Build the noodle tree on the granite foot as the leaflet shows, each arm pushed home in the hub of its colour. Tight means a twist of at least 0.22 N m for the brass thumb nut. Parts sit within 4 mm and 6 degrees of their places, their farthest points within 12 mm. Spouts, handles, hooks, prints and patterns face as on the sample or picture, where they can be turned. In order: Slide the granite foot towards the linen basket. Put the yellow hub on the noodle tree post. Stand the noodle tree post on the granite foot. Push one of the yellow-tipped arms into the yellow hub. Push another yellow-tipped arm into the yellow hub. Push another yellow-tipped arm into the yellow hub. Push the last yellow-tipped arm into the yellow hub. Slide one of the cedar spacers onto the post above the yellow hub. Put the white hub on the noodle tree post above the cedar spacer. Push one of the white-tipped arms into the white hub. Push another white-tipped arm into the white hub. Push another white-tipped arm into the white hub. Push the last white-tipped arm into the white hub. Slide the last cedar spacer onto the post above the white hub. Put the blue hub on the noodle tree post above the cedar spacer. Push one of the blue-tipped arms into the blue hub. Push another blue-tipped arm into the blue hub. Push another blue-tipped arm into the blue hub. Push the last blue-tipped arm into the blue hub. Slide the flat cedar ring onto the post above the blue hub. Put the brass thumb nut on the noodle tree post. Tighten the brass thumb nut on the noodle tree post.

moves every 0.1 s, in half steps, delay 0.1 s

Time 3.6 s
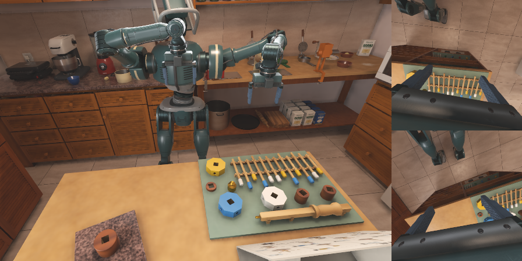C534 R483581463500600499600500497110e410540474 L575604458500600499600499497110e604553528

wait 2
L500500494497500500500
L498502487492502500500
L495502479486504504500
L494502471479506505500
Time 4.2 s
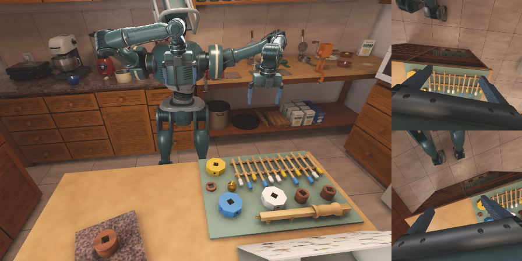C534 R483581463500600499600500497110e410540474 L575605456500600495600500496110e604553528

L491500462473508506500
L487498454468508506500
L484492446462510506500
L479484439456512507500
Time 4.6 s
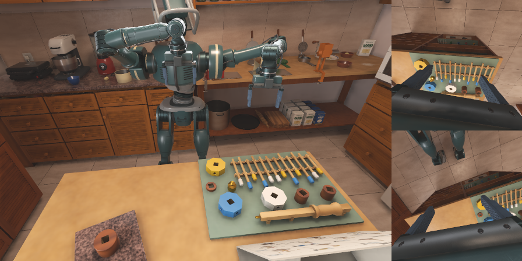C534 R483581463500600499600500497110e410540474 L573604448495597475599503490110e606559529

L476476433451516507500
L478470435448522499500
L484476446451530483500
L491488459458538463500e504534501
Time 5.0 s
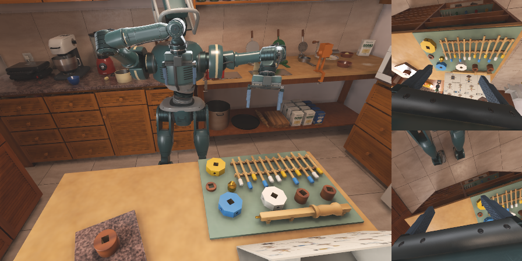C534 R483581463500600499600500497110e410540474 L568599435489582445597497476110e608569530

L494498471464546447500e503522503
L494500476467550435500e500512500
L489498479468554428500e503516503
L480492480466554424500e501516499
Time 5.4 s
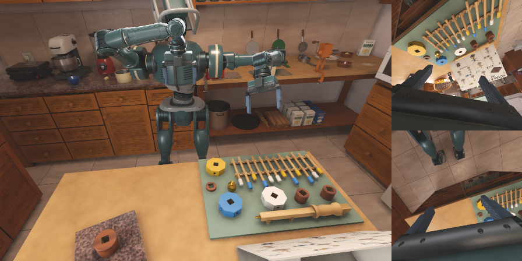C534 R483581463500600499600500497110e410540474 L567598428497568427573452452110e609574530

L470478479462554423500e501516496
L459456471454552432500e500518494
L451432459443548452500e500522492
L446424455442544472500e501522493
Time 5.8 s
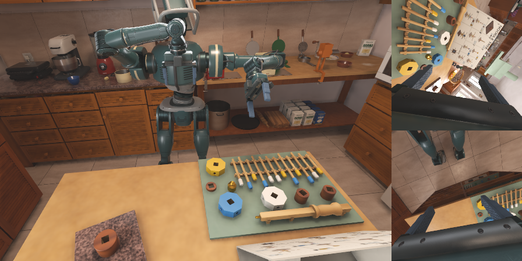C534 R483581463500600499600500497110e410540474 L560591423496544410518412456110e609578530

L443426462445544480500e501522490
L435430474446546479500e501518487
L429440490448548478500e499516486
L422448506448548475500e498512482
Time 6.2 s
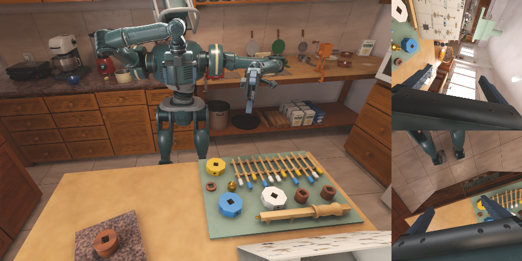C534 R483581463500600499600500497110e410539474 L547577416470509405492401493110e608582528

L418462520447550472500e498512482
L414474536449554468500
L412492550451556465500
L413510562454556462500e496508478
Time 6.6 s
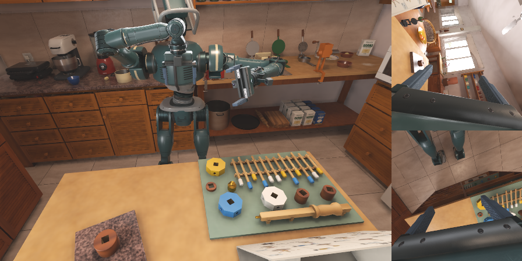C534 R483581463500600499600500497110e410540474 L529570422436488424476410535110e608585525

L422528570457556461500e494500476
L429540579458560460500e496500478
L441560584462560458500e494502476
L454574588465560458500e494500476
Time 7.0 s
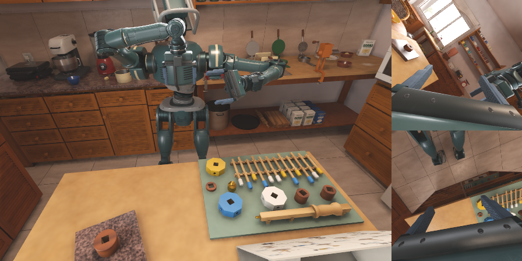C534 R483581463500600499600500497110e410540474 L513577437408493461475434571110e607586520

L471584587469560456500e494496476
L488588583469560454500e493498475
L508582566467556449500e493492472
L525570541463548445500e490484467
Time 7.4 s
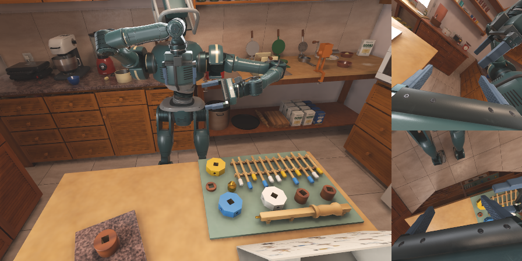C534 R483581463500600499600500497110e410540474 L508594454402520501493459591110e606586515

L538558518461542444500e490482467
L548552500463536443500e490476467
L557546490467528444500e491474474
L568536481470524444500e490474481
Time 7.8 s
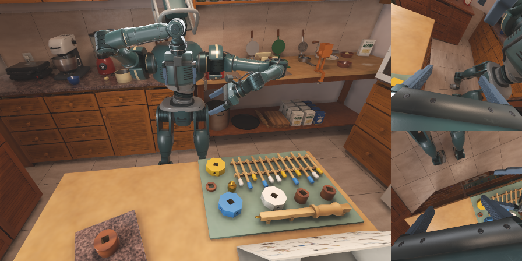C534 R483581463500600499600500497110e410540474 L517606457422560517509484598110e604582509

L572528476476520446500e490474481
L575516470478516446500e490472481
L575508470481510449500e491472484
L573498472483508453500e492474488
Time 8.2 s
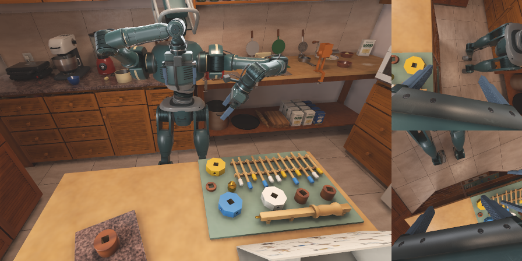C534 R483581463500600499600500497110e410540474 L535611451457590512519496598110e602575504

L569490473486506458500e495476493
L564486477488502462500e494480492
L557484478490500467500e496478496
L550482483491500471500
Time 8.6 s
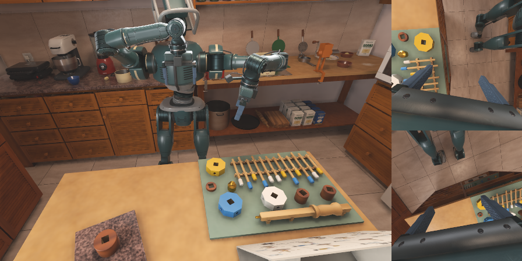C534 R483581463500600499600500497110e410540474 L547609447481598505521499598110e601572503

L542482486493500475500
L532486491496500480500
L522490493496498486500
L514494496497498492500
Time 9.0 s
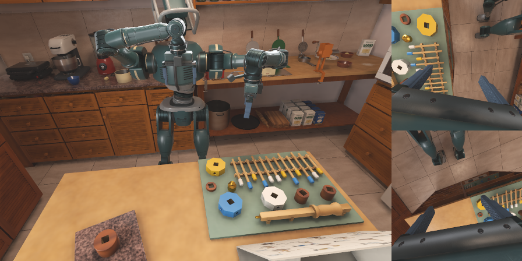C534 R483581463500600499600500497110e410540474 L555606444498600501521500598110e600569502

hold
L501498499
hold
hold
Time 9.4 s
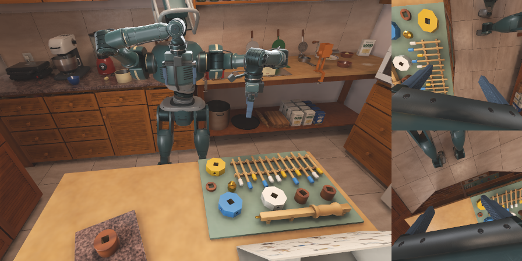C534 R483581463500600499600500497110e410540474 L557605444500600500520500598110e600568502

hold
B504498506
B515495519
B528491537
B540487552
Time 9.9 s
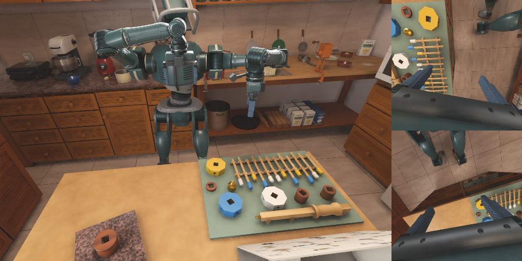C534 R486581459500600499600500502110e412540465 L560605443500600499515501599110e600568503

B548485563
B552484567
B551484566
B548485562
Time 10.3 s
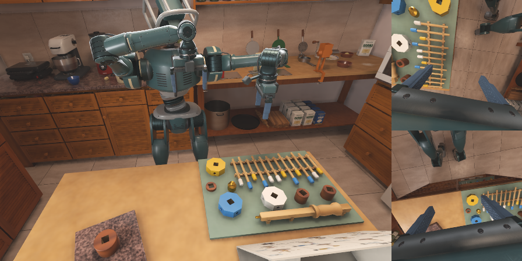C534 R495581443500600499598500518110e420540442 L571605440500600499498501600110e601568506

B539488551
B527491536
B513496518
hold
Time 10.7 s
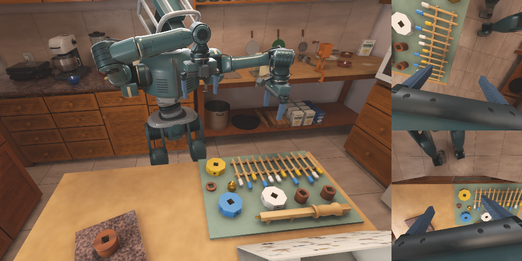C534 R505581431500600500595500532110e432540417 L580605438500600500485500599110e601568509

hold
hold
hold
hold
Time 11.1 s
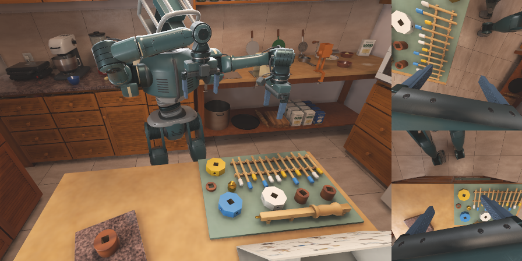C534 R505581432500600499595500532110e433540417 L580605439500600500485500599110e601568509

hold
R489508485499510499476
R477520466497522495500
R460532443498536490500
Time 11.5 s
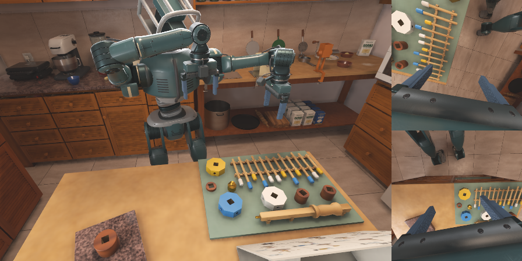C534 R504582430501600498596499527103e432540416 L580605439500600499485500599110e601568509

R448540429497546489500
R443544420498554487500
R441546418498556485500
R440546414499556483500e409530494
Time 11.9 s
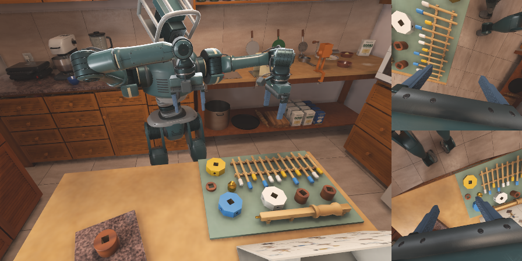C534 R493590415509599495599491493086e416545412 L580605439500600500485500599110e601568509

R439548416501556484500e415530499
R440546417502554486500
R441546416502554483500
R441546416503554481500
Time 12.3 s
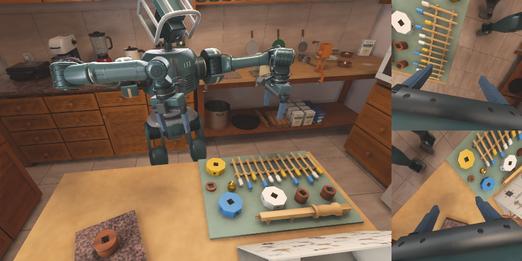C534 R480600397518598490587480455086e398552411 L580605439500600499485501599110e601568509

R439548416506556481500
R440548414507554480500
R440546414507554480500
R440544417509552481500e457530515
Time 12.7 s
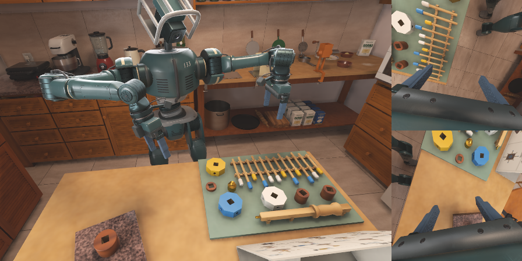C534 R468610379528595486559472424086e384561413 L580605439500600500485500599110e601568509

R439546416510552480500
R440546414511552478500
R440546414511552478500
R441544416513550477500
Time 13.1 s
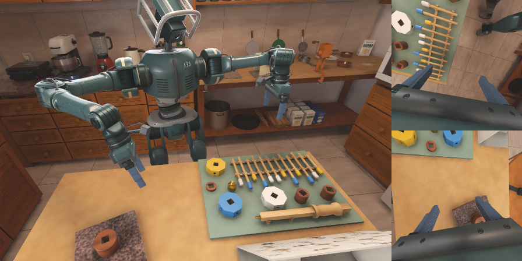C534 R455620361536592482521473406086e376568416 L580605439500600500485500599110e601568509

R441546418514550475500
R439546416516550476500
R441544416516548476500
R446542420516546476500
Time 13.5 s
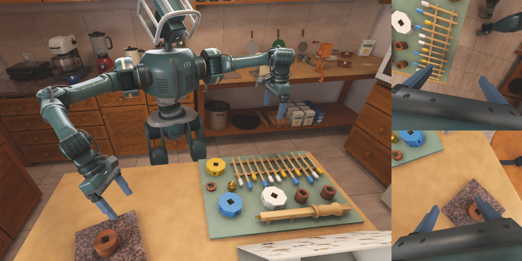C534 R442629343544587477482484403086e373576416 L580605439500600500485500599110e601568509

R448540427516542476500
R460530443513532482500
R472520462508522488500
R488510481
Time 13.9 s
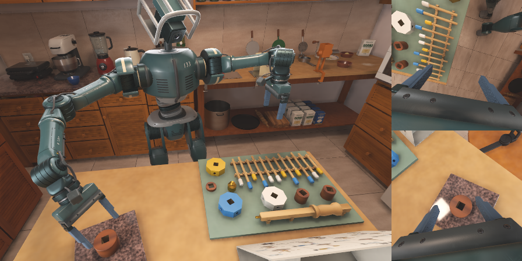C534 R432637329550582474455499411086e378582413 L580605439500600500485500599110e601568509

R495502493501504499500
hold
hold
hold
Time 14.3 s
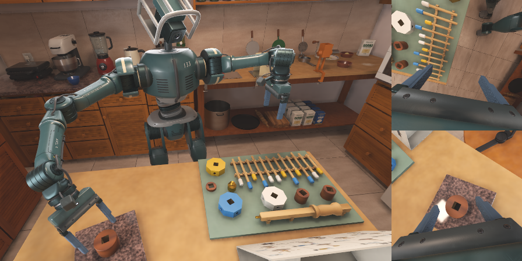C534 R431638327551582473452501412086e379584413 L580605439500600500485500599110e601568509

hold
R508522500
R517544499497500500500
R518556498e516518491
R511550499
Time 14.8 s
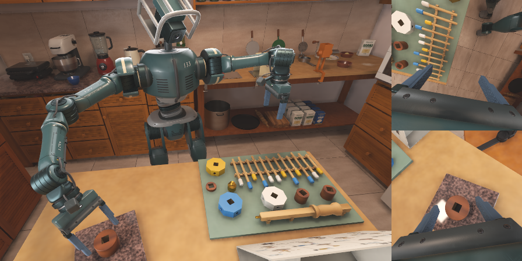C534 R433642327551582472452500412086e380585412 L580605439500600500485500599110e601568509

R504540498
R500534500
R500522500
hold
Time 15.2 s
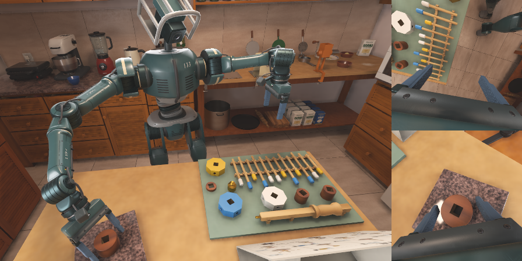C534 R435651327551582472452500412086e383589411 L580605439500600500485500599110e601568509

hold
R500498500500500500460
R500500500500500500460
R500500500500500500460
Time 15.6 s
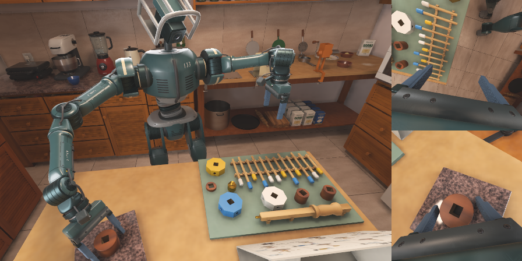C534 R435652327551582472452500412084e383589411 L580605439500600500485500599110e601568509

R500500500500500500460
R500500500500500500460
R500500500500500500490
R500500500500500500490
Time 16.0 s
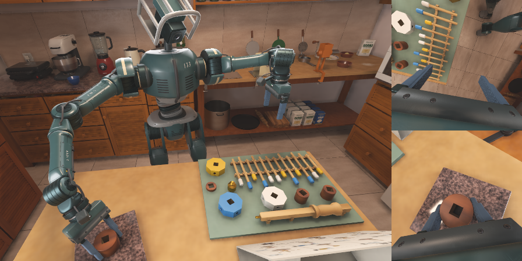C534 R435652327551582472452500412064e383589411 L580605439500600500485500599110e601568509

R500500500500500500490
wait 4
R505500518
R513500536
R522500554
R530498572
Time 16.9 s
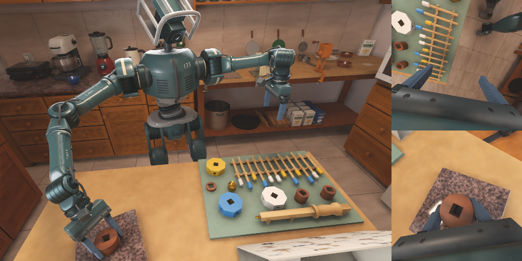C534 R435652328550581470450498413064e380589412 L580605438500600500485500599110e601568509

R534496579
R536496577
R534494570
R537492573
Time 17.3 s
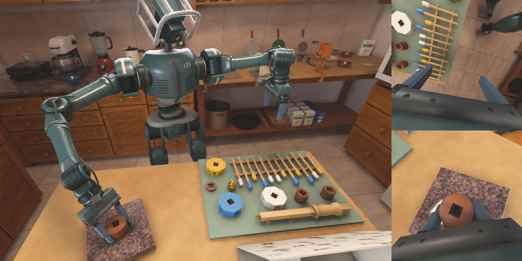C534 R439653340549582470449499414063e373586417 L580605438500600500485500599110e601568509

R537492573
R535492572
R535490569
R532490569
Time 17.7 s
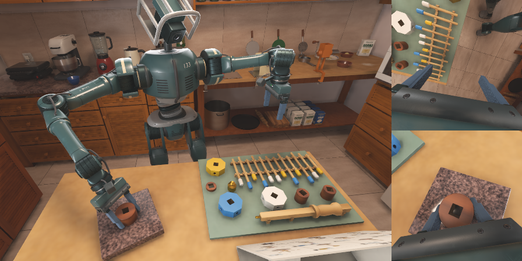C534 R444653353550582471450499413063e368583420 L580605438500600500485500599110e601568509

R532490569
R535490566
R536490567e492486506
R534490570
